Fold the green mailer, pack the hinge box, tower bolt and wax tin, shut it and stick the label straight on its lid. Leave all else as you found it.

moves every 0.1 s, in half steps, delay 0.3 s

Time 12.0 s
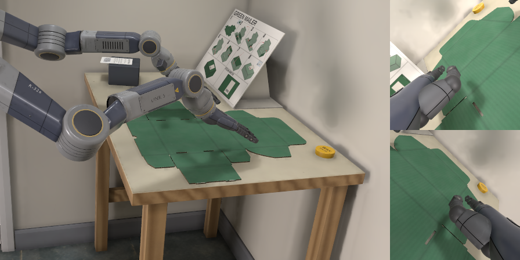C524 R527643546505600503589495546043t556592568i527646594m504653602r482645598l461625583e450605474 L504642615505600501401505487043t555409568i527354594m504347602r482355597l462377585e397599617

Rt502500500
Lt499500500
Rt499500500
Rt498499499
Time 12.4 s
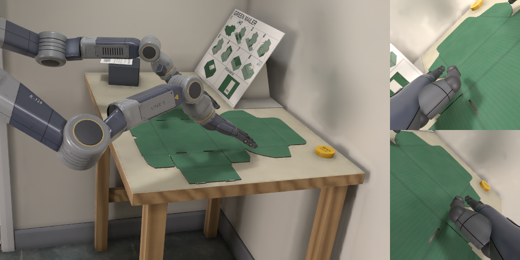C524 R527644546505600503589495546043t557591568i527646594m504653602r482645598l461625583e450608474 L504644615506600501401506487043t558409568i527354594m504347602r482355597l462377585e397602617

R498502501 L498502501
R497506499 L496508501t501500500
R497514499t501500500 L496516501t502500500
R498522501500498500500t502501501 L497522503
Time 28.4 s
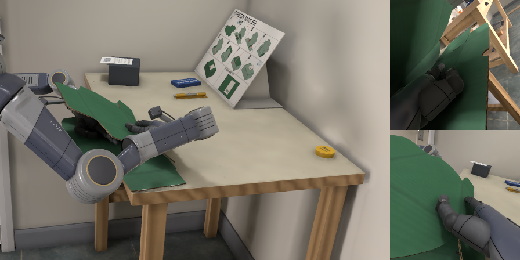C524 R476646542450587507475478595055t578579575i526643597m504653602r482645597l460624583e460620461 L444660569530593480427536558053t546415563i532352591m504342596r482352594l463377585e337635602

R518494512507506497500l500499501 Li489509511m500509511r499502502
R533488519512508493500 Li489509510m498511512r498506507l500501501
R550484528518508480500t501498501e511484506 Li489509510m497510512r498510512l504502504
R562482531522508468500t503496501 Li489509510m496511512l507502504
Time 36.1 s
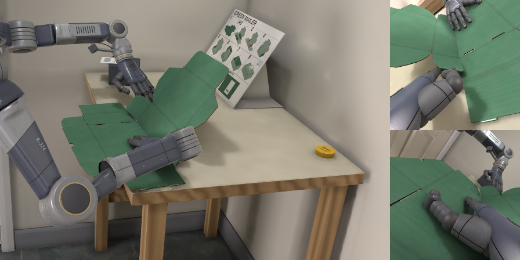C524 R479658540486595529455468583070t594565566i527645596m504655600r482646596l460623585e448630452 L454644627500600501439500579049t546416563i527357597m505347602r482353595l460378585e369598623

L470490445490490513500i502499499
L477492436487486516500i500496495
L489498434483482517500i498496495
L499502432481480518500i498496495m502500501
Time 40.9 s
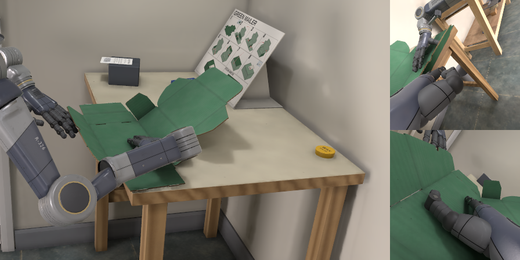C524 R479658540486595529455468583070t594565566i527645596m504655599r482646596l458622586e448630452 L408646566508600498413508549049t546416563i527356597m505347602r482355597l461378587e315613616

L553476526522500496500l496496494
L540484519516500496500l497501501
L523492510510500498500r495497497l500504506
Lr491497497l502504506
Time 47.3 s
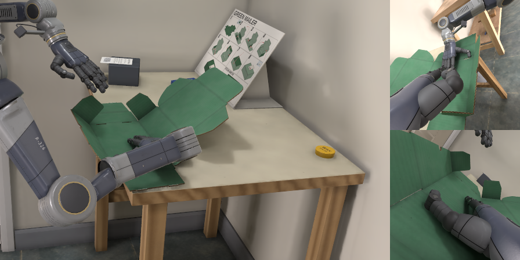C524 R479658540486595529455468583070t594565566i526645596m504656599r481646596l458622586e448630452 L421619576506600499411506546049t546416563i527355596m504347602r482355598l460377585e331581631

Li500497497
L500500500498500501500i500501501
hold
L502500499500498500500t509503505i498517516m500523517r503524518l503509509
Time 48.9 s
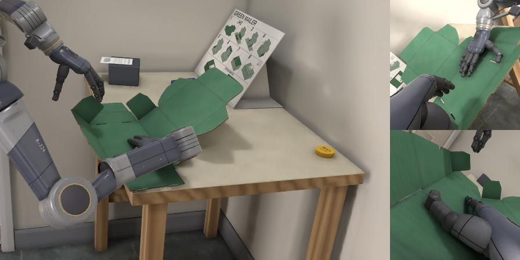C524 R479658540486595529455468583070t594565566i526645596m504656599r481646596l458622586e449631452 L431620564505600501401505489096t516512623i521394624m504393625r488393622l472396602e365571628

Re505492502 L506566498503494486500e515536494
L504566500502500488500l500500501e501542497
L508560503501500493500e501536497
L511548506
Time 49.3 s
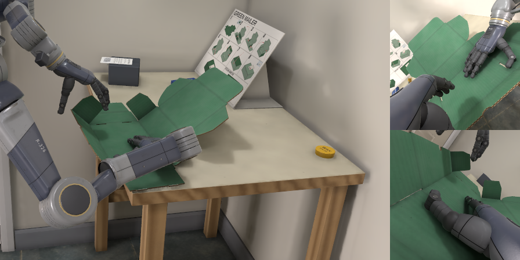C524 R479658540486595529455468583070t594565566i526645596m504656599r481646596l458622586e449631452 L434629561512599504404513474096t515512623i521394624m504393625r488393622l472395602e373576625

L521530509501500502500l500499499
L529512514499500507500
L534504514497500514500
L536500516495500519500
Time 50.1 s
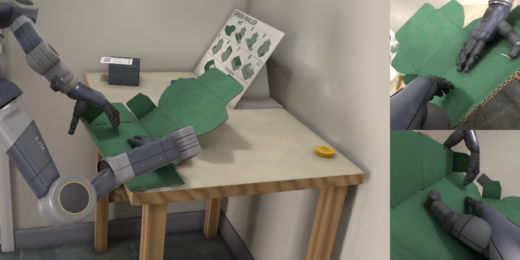C524 R479658540486595529455468584070t594565566i526645596m503656599r481646596l458622586e449630452 L444641565502600501403502474096t515519620i521394624m504393625r488393622l473399604e376578624

L510534509t501490503
L505522502500500500500t501493502
L498520501m500496501
Lm500495501
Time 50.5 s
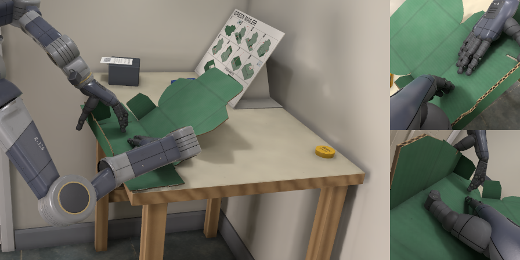C524 R479658540486595529455468584070t594565566i526645596m503656599r481646596l458622586e449630452 L447642567496600499404496474096t515512623i521394624m504396625r488393622l473399604e378577623

Lt500501500m500494501
hold
Lt500502499m501493501
Lt500502499m501492501
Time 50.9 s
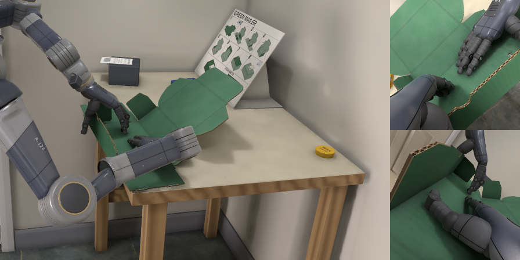C524 R479658540486595529455468584070t594565566i526645596m503656599r481646596l458622586e449630452 L447643567498600500404498474096t516509624i521394624m504397625r488393622l473399604e378578623

hold
Lm501491501
Lt499500499m501490500
Lt499499500
Lt499497500m501489499
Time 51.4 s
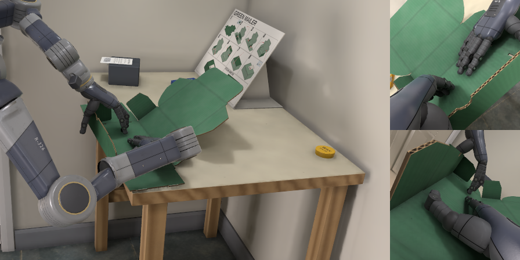C524 R479658540486595529455468584070t594565566i526645596m503656599r481646596l458622586e449630452 L447643566498600500404499473096t516511623i521394624m504397625r488393622l473399604e378578623

Lt500496501m501488499
hold
Lm501489499
Lm501490499
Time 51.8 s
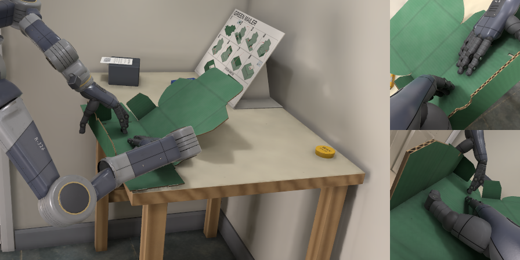C524 R479658540486595529455468584070t594565566i526645596m503656599r481646596l458622586e449630452 L447643566499600501404499473096t515509623i521394624m504395626r488393622l473399604e378578623

hold
hold
Lm500496500
Lm500499500
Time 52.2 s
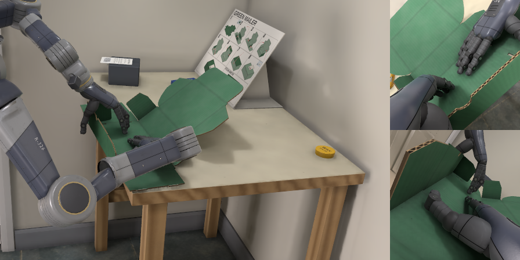C524 R479658540486595529455468584070t594565566i526645596m503656599r481646596l458622586e449630452 L447643566498600500404499474096t516508623i521394624m504390625r488393622l473398604e378578623

Lm500501501
Lm500503501
Lm500504501
Lm500505502
Lm500506502
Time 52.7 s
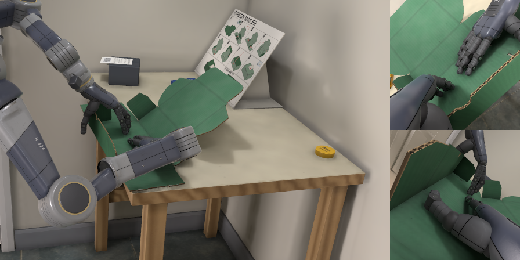C524 R479658540486595529455468584070t594565566i526645596m503656599r481646596l458622586e449630452 L447643566498600500404498474096t516508623i521394624m505387624r488393622l473398604e378578623

Lm499507502
Lm499508502
Lm499509502
Lm500510502
Lm500511503
Lm500512503
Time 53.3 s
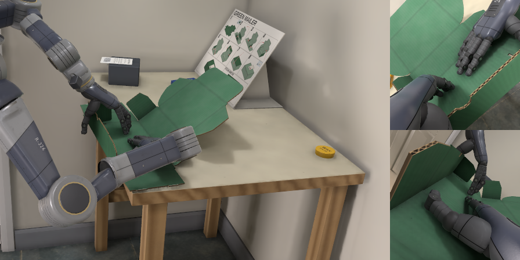C524 R479658540486595529455468584070t594565566i526645596m503656599r481646596l458622586e449630452 L448643567498600500403498474096t516508623i521394624m504388624r488393622l473398603e378578623

Lm499512503
Lm499513503
Lm499514503
Lm499515503
hold
Lm500516503
Lm500517502
hold
Lm500517502
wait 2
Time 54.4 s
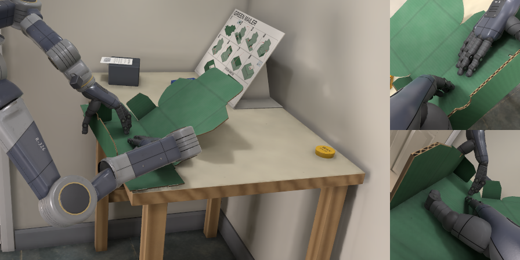C524 R479658540486595529455468583070t594565566i526645596m503656599r481646596l458622586e449630452 L448643567498600500403498474096t516508623i521394624m504393625r488393622l473397603e378578623

hold
Lm499513503
Lm499512503
Lm499511503
hold
Lm500510502
Lm500509502
hold
Lm500508502
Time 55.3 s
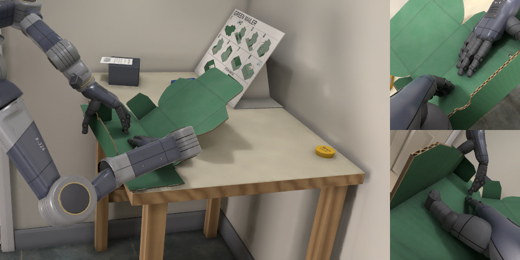C524 R479658540486595529455468584070t594565566i526645596m503656599r481646596l458622586e449630452 L448643567499600500403499474096t515508623i521394624m504396626r488393622l473397603e378578623

hold
Lm499507502
hold
Lt501499501m499506502
hold
Lm500506502
L494520502t500499500m500505502
Lt500500499
hold
Lm499504501
hold
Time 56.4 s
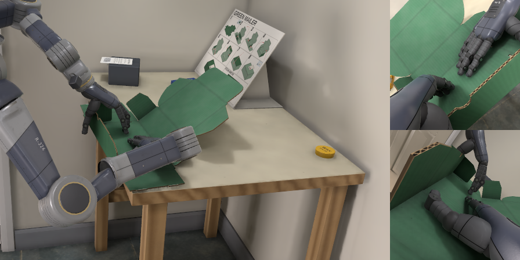C524 R479658540486595529455468584070t594565566i526645596m503656599r481646596l458622586e449630452 L448643567499600500403499474096t516508623i521394624m504395626r488393622l472397603e377578623

hold
Lm499504501
hold
Lm500503502
hold
R499522496
R499514496
R500504496t503502491i501501498m502497503r502502497l503501499 Lm500503502
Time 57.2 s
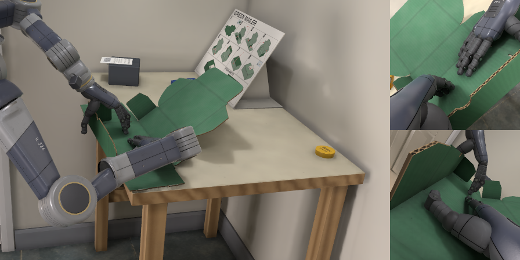C524 R479658540486595529455468584070t594565566i526645596m503656599r481646596l458622586e449630452 L448643567499600500403499474096t516509623i521394624m504395625r488393622l472397603e378578623

R500492494t504499493i502503495m503496505r503504495l505503497 Lm500502502
R503482481490500496500t504499494i503503495m504495506r504504494l506504495
R509472464491504495500t503499495i501500499m504493507r501500499l501501498
R509474453492506497500t502500497i499498503m502496504r499499501l498499501 Lt499499500m499500501
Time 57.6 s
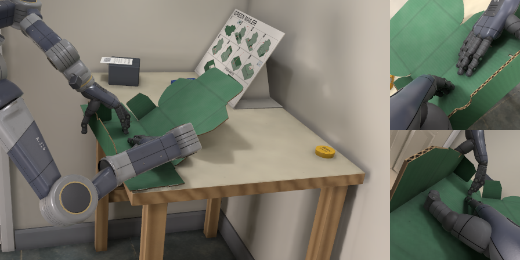C524 R479657539487596526455471584070t597565561i527645595m503655600r482647595l461622586e449630452 L448643567499600500403499474096t516509623i521394624m504395625r488393622l472397603e378578623

R505488470t501500498i499497504m499501499
Rt501500499i499498503m498504496r498503496 Lm499500501
Rt502497497m497504496 Lm499500501
R500500500500500500500t503496497r499502497 L501500502500500500500m500499501
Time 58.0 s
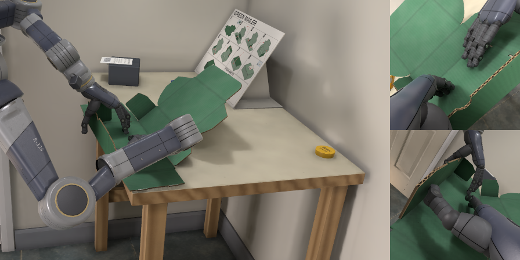C524 R481652531489597522457476587068t599565557i527645595m507649606r483646597l461623584e449629448 L448643567499600500403499474096t515508623i521394624m504395625r488393622l472397603e378578623

Rt503495498r500499500
Rt503495499
Rt503495500r500501498 Lm500499499
Rt503494499r500503496
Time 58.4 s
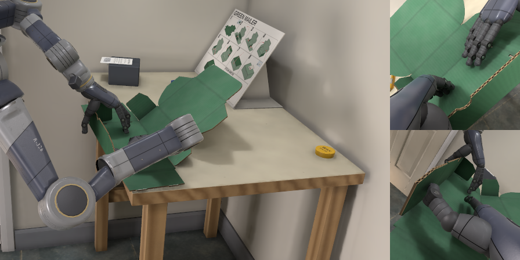C524 R481653531489597521457476587073t602561555i527644596m504653602r482646597l461623585e449629448 L449643567500600500403500474096t515508622i521394624m504394626r488393622l472397603e377578623

R499498492t503494498 L495504498499500503500t501500500
R507488463497504499500t503495498 L491512499497500508500t501500501
R516480431495510498500 L487516499496500510500t501502500
R521476408494514496500 Lt500501500m501503501
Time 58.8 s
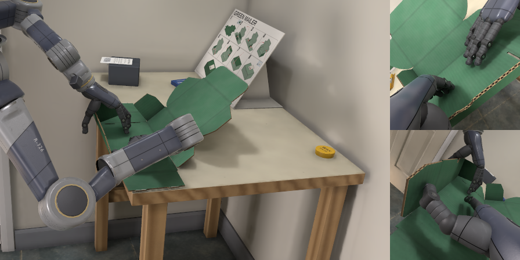C524 R481652531489597521457476587079t605555554i527644596m504653602r483646597l461623585e448629447 L448643567499600500403499474096t515508622i521394624m504393625r488393622l472397603e377578623

R526476399492516497500t500500499e480490450 Lt500499500m500506502
R536478406490520497500 L494516500m501507503
R545484419488524498500t500500499 Lm500508503
R556492437488530498500t500500499 Lm501509503
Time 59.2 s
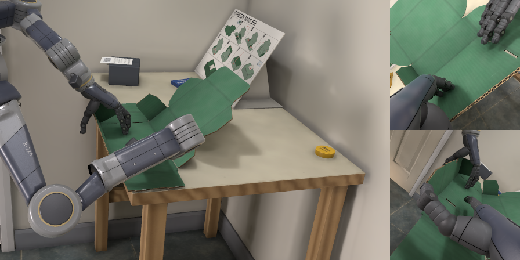C524 R486647512494598518466481592081t606553553i527644596m504653602r483647596l461623585e444628438 L447643567498600499403497474096t516509623i521394624m504389623r488393622l472397603e377578624

R565498457487532499500 Lm500510504
R569498485487532499500 Lm500511504
R570498513488530498500t500501499e538470509 Lm500511504
R570498535488526498500e547466520 Lm501512503
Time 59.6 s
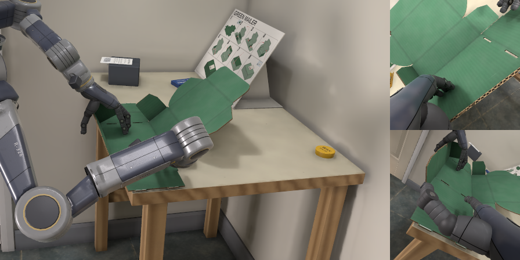C524 R498645497498599510486489598081t606553551i527644596m504653602r483647596l461623585e444624433 L447643567498600499403498474096t516508623i521394624m504389624r488393622l472397603e377578624

R563498550488520498500e550468534 Lm501513503
R542500563493508499500e545474542 Lt499500500
R519500568497494497500e536480542 Lm500514503
R495500562499484498500
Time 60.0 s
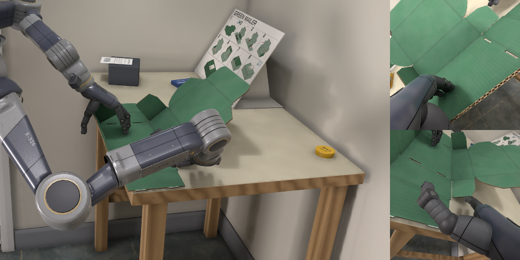C524 R515645504499600501507499600080t606554550i527644596m504653602r483647596l461623585e454617437 L448643567499600500403499474096t516508623i521394624m504390624r488393622l472397603e377578624

R477500546499478498500 Lm500514503
R462500517499476498500 Lm500515503
R451498496500476500500i501500501 Lm500516504
R447494485500482500500
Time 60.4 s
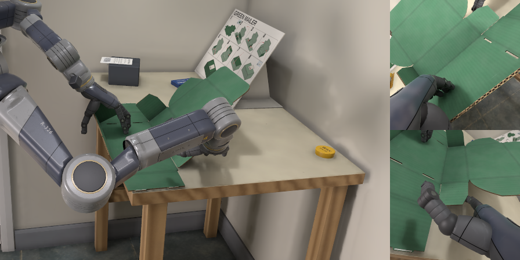C524 R515645514500600500497500600080t606554550i526644596m504653602r483647596l461623585e460614445 L448643567499600500403499474096t515508623i521394624m504391624r488393622l472397603e377578624

R447490485500488500500i502499502
R445488492501494502500i503500499e480512478 Lm501517503
R440486500499500507500i504503495 Lt500499500
R434486511499506513500i506503495
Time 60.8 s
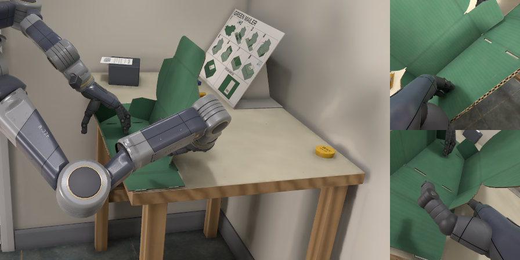C524 R504644512500600500483500599080t606554550i525643598m504653602r483647595l461623585e456618441 L448643567499600500403499474096t515509623i521394624m504392625r488393622l472397603e377578624

R432490525499512520500i508504494
R436494539499516524500i510507491 Lt501500500m501505502
R441500547498518527500i508507491m505501498 Lm501501502
R451506556500516526500i502505494m511502496 Lm502496502
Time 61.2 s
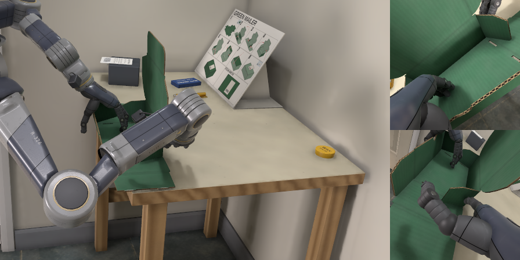C524 R490641514491600499489500599078t606554550i528641599m501653603r483647595l461623585e451621439 L447642567499600500403499474094t515508623i521394624m504403626r488393622l472397603e376578624

R459510559498510522500i493503498m511504495 Lm503491501
R470510549498502516500i489499502m511507492r500501499e511500522 Lm503487501
R477508535497496510500i489496506m511505495 Lt501500500m504484500
R484504519i489494508m511500502 Lm504483500
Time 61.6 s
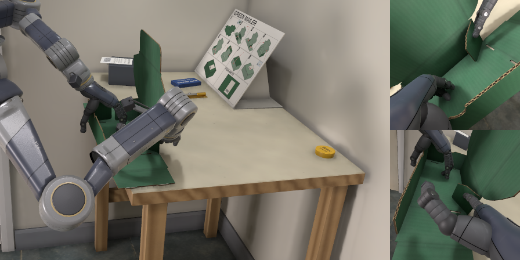C524 R481642523473596503506499600081t606554550i534647592m495652602r482647595l461623585e450625443 L447642567498600500404498473092t515508623i521394624m502409626r488393622l472397603e376578624

Ri491494507m511497506 Lm504483500
Ri494495505r500499501 Lt501500501m504483500
Ri501501498m511495508 Lm504484499
R488506507i508504496m511491512r500499501 Lm503486499
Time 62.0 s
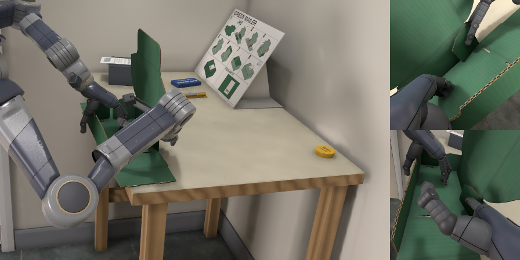C524 R479642527469595504509499600080t606554550i521641600m495657596r482648594l461623585e451625445 L447642567498600500404498473096t516508622i521394624m504400625r488393622l472397603e377578624

Ri511503496m511490513r500498502 L497520499497500510500m502488499
Ri511504495m511492511
Ri509503495m511495507 L498518501
Ri503504494m511499503 Lt500499500m500497500
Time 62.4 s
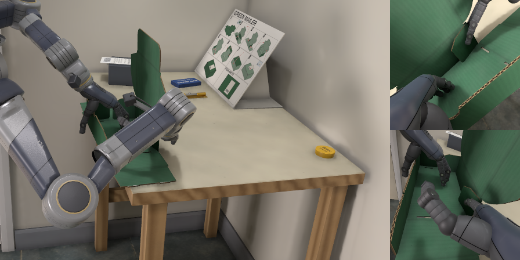C524 R479642527469595505509498600079t606554550i529641600m495655599r482645597l461623585e451625445 L447643567498600500404498473096t516509623i521394624m506389625r488393622l472397603e377578624

Ri495504494m511502498 Lm499500501
Ri490504496m511504496 Lm499503501
Ri490502499m511502498 Lm499505502
Ri489498504 Lt501499500m499506502
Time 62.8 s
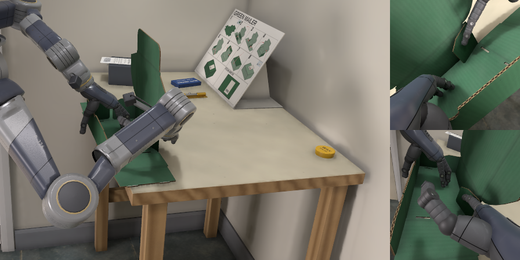C524 R479642527469595505509498600082t606554550i532645594m495657597r482645598l461623585e451625445 L447643566497600499404497474096t515509623i521394624m506385624r488393622l472397603e377578624

Ri489495506m512499502 Lm498508502
Ri492493508m512499502 Lm498509502
Ri498496504 Lt501500500m498510503
Ri505501499m512500501 Lm499510503
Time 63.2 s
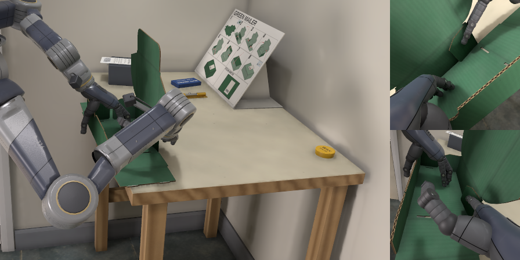C524 R479642527469595505509498600082t606554550i521643598m495659594r482645598l461623585e451625445 L447643567498600499403497474096t516508623i521394624m505386624r488393622l472397603e377578624

Ri511503496m512501499 Lt501500500m499511503
Ri511503495m512502497 Lm499512503
Ri511503495m512500499 Lm499513503
Ri505504493m512499501 Lm499514503
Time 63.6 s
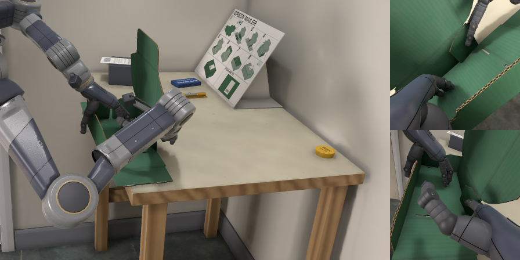C524 R479642527469595504508498600081t606554550i526641600m499659595r482645598l461623585e451625445 L447643567498600499403498474096t516508623i521394624m504388624r488393622l472397603e377578624

Ri498506493 Lm500515503
Ri490506494 Lm500516503
Ri490500501m512499500 Lm500517503
Ri489497505 Lm500518503
